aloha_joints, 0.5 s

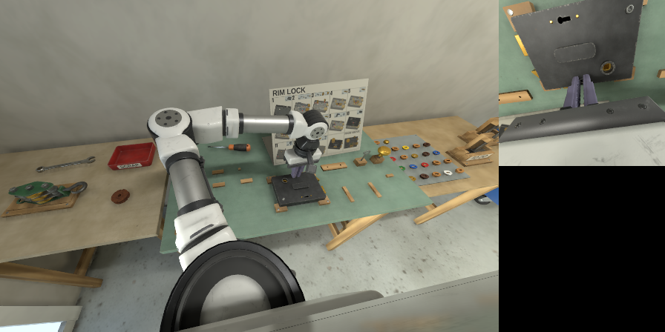R joints -23 100 92 117 82 84 83, 595 -254 46, 0 0 -100, -7 100 0, 8. Torso joints 612. Base. Head -10 50. Camera 245 -13 549, 63 -11 -76, -17 -99 0
[-0.402, 1.743, 1.604, 2.041, 1.434, 1.460, 1.445, 0.07, 0.612, 0.000, 0.000, 0.000, -0.173, 0.871]

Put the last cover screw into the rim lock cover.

[-0.408, 1.692, 1.575, 2.041, 1.470, 1.501, 2.636, 0.00, 0.612, 0.000, 0.000, 0.000, -0.174, 0.871]
